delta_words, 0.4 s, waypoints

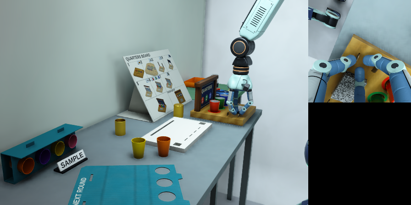R 336 344 1145, 1 100 0, -86 1 51, 14, tips 0 -15 147, 13 8 146, -13 7 146. Base. Camera 398, 0 26 96, 100 -1 0

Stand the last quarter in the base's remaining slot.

R right 4 up 55 near 3 open 35t500480500i518510500m482510500 B500500500
